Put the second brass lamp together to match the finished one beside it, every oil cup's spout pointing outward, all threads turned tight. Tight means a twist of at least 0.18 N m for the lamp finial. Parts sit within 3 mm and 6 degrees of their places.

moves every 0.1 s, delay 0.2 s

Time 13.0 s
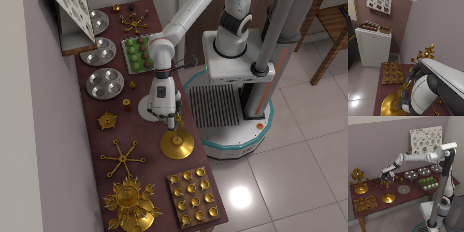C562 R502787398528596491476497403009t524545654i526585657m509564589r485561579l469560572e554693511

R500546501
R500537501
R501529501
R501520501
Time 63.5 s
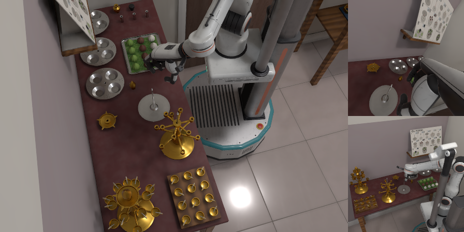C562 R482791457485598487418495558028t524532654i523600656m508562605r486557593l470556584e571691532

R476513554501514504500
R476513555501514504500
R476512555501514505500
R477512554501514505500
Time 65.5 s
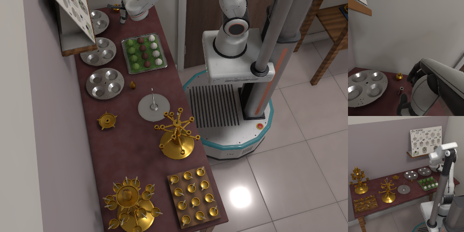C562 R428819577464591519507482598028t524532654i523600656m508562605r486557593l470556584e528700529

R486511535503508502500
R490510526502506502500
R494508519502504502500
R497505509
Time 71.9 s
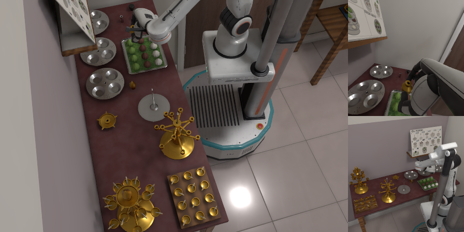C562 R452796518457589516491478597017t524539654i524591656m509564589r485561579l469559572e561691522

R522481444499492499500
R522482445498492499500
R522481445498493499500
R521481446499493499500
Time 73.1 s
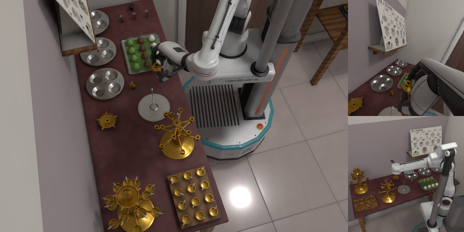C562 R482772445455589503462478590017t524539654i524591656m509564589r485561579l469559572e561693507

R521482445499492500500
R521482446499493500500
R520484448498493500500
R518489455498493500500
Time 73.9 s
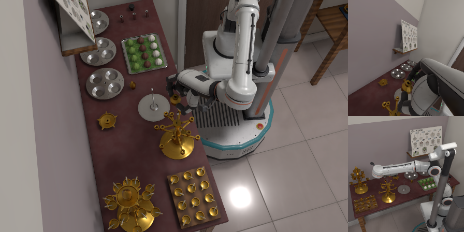C562 R499760403456589495447478582017t524539654i524591656m509564589r485561579l469559572e562702483

hold
hold
hold
hold
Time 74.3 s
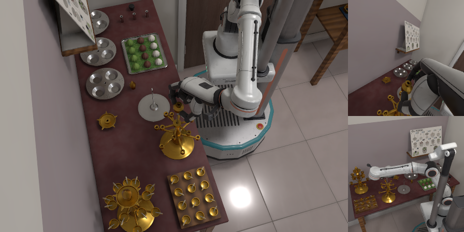C562 R501762399456589494446478581017t524539654i524591656m509564589r485561579l469559572e563703482

hold
R499499502
hold
hold
hold
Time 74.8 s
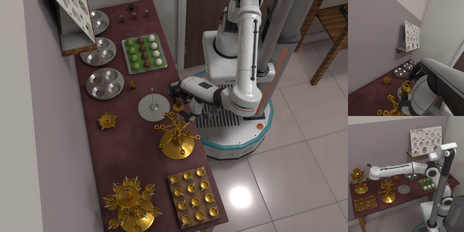C562 R500762399456589493445479581017t524539654i524591656m509564589r485561579l469559572e563703482

R500500501
R499502501499500499500
R498504501
R499503501
R500503501
R501503501
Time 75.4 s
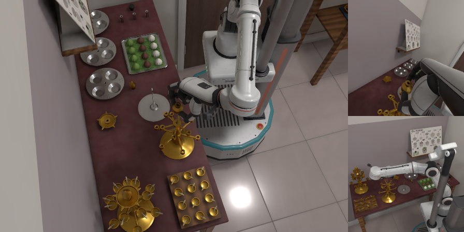C562 R500763399456590493445480581017t524539654i524591656m509564589r485561579l469559572e562703482

R500504502
R500504501
R500503501
R501503501
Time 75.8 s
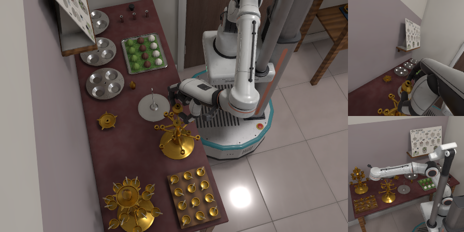C562 R500765399456590493445480581017t524539654i524591656m509564589r485561579l469559572e562703482

R501503502
R500504501
R500503501
hold
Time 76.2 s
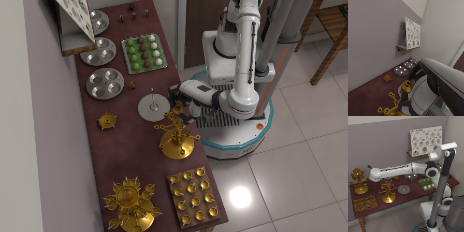C562 R500767399456590493445480581017t524539654i524591656m509564589r485561579l469559572e562703482

hold
hold
hold
R500507501
R500516501
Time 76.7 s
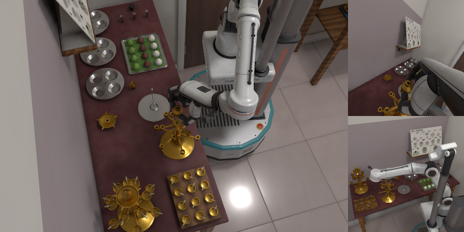C562 R500768399456590493445480581017t524539654i524591656m509564589r485561579l469559572e562703482

R500523502
R500524501
R500523501
R500519501
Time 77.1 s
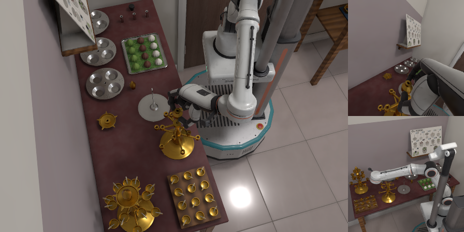C562 R500774399456590493445480581017t524539654i524591656m509564589r485561579l469559572e562704481

R501515502
R501509501
R500504501
R500500501
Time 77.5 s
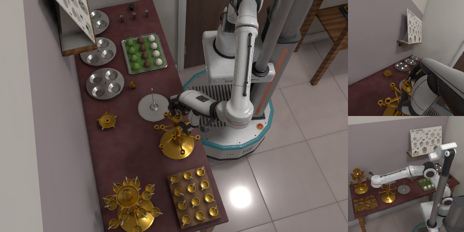C562 R500784399456590493445480581017t524539654i524591656m509564589r485561579l469559572e562705479

hold
hold
R500499501t500507498i501494498
Rt500502499i500498499
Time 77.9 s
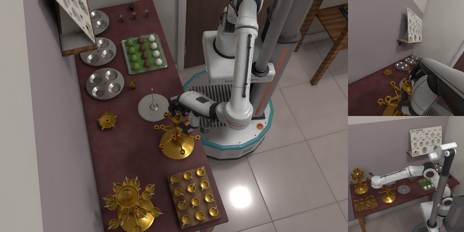C562 R500785399456590493445480581017t524539654i524591656m509564589r485561579l469559572e562705478

Rt500499500i500501500
Rt500499500i500501500
Rt500498500i500502500
Rt500498500i500502500
Rt499494502i499506500m500499502r500499502l500499502
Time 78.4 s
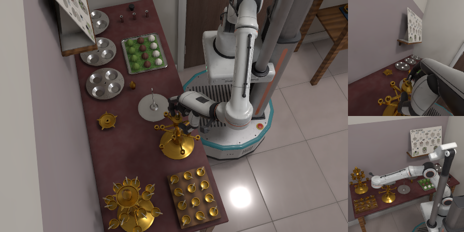C562 R500785399456590493445480581020t524537655i524593657m509564589r485561579l469559572e562705478

Rt500495500i499506500m500499508
Rt500497500m500497511r500497508l501497507
Rm500498510r500498506l501499504
Rm500500508l501498508
Rr500500503l501499506
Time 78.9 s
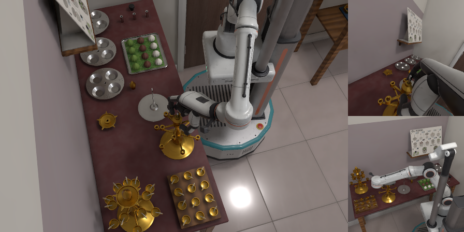C562 R500785399456590493445480581028t523532655i523600657m509562597r486559583l469558575e562705478

Rm500501503r500500503
Rr500500503
Rr500500503l501500501
R503498503m500500501r500500503
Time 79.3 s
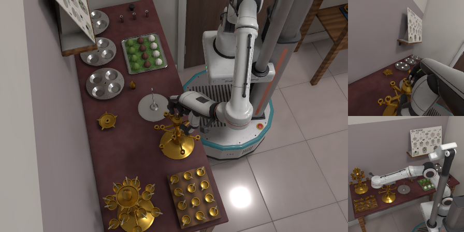C562 R500785399456590493445480581028t523532655i523600657m509562605r486558590l469555584e562705478

R506497505r500500503
R510494508
R512491510
R504484507500501498500
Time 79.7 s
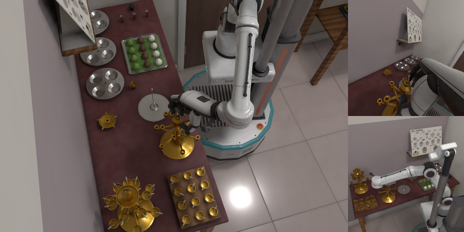C562 R502784400456590492445480581028t523532655i523600657m509562606r486558593l470555584e563704480

R494480502500502497500t500505500i500497500
R488482498500502497500t501507500i501495500
R489488497500502497500i501495500
R493494498t501504500i501495500
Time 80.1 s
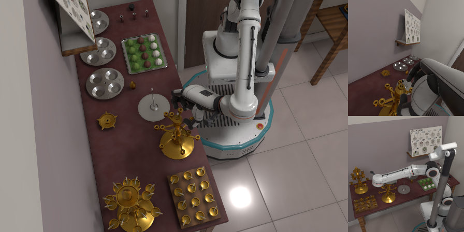C562 R502777402459591493446482582025t523535655i524598657m509562606r486558594l470555584e562703482

Ri500495500
Ri500495500
Rt500502500i501495500
Rt500503500i501495500
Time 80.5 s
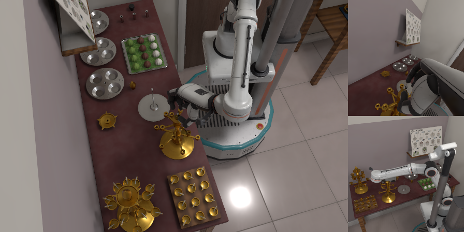C562 R500775401461592494447483583016t525540655i524592657m509562606r486558594l470555584e561704481

Rt500503500i501495500
Rt500501502i499499504
Rt500489512i497515515
Rt499473520i495540521
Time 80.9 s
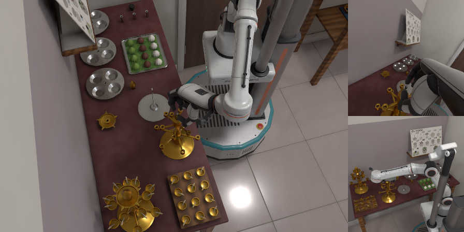C562 R500775401460592494446483583011t525543655i525587657m509562606r486558594l470555584e561704481

Rt497451519i495554514
Rt495449513i500539504
Rt498467502
Rt499487498i502508498
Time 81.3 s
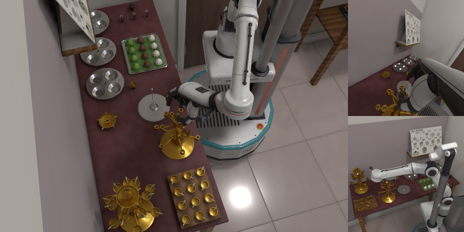C562 R500775401461592493446483583069t523509678i519636679m509562606r486558594l470555584e561704481

Rt499493498
hold
Rt500497499
hold
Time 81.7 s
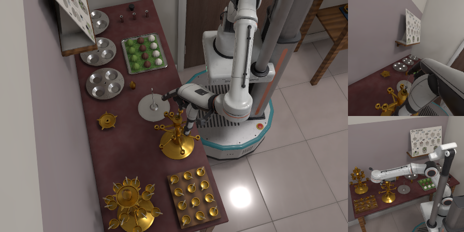C562 R500775401460592494446483583098t521486676i522649676m509562606r486558594l470555584e561704481

Rt500502501i500499500
R494498503t500511502i500494502
R484496504500501499500t500517502i500489502
R473496506499502498500t500512501i499485502
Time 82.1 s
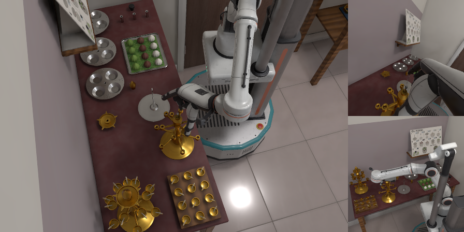C562 R499775401460592494446483583097t521487676i522647677m509562606r486558594l470555584e561703481

R464497508498503497500t500507500i499487500
R457502511498502497500i500490500
R450507513498501496500i500490500
R449516515498501495500t500501498i500496500
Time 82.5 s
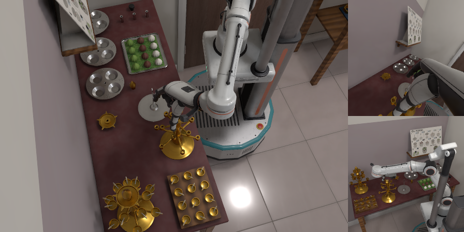C562 R487774403463593493449486585074t521501680i521631678m509562606r486558594l470555584e557704481

R450524517498500495500t500507499i500497499
R453530518499499494500t500510500i500497500
R455534519499499494500t500501500m500500499
R458537520499500493500t500506500i500490500m500500497r500500498l500500498
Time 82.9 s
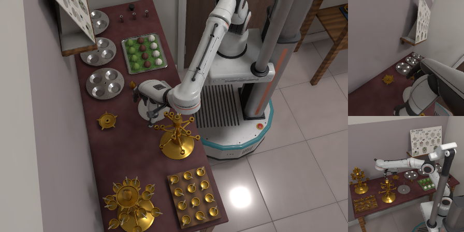C562 R465783409471596492449492585067t521505677i521624678m509562606r486558594l470555584e548706481

R460539520499500492500t500503500i500499500m499500500r500499500l500500501
R461539519500500493500t500506500i500497500m499500500r500500499l500500499
R460540518501500494500t500501500i500505500m500500502r500500501l501500501
R461540515501500494500r500500501
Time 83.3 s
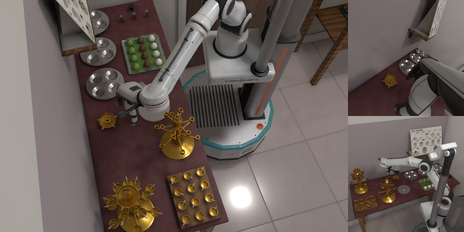C562 R447800417484598492448498585058t521511677i521618678m509562604r486557593l469555584e537711480

R462538514501500495500i500503500
R467534512501500496500
R473529510501500497500
R480525508501500498500
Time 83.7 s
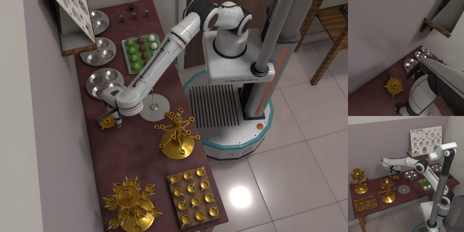C562 R430817423493600494448501586059t521512677i521621678m509562606r486557594l470555585e524721476

R488519505
R494511503
R499504501
hold
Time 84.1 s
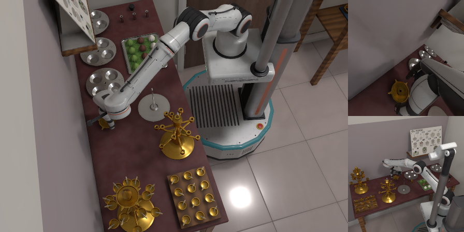C562 R422828426497600496449502586059t521512677i521621678m509562606r486557594l470555585e516731473

R501498500500500500500
hold
R501499501
hold
